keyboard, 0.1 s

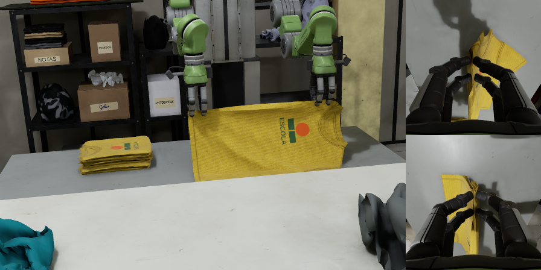R -39 437 1686, 0 100 0, -14 0 99, 1, tips 18 -6 147, 18 11 147, -18 11 147, -18 -7 146. L 359 437 1740, 0 100 0, 13 0 -99, 1, tips 18 5 146, 18 -11 146, -18 -9 147, -18 7 146. Base. Camera 628, -1 29 96, 100 5 0

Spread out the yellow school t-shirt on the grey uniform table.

R> a1 r1 x1 L> s1 x1
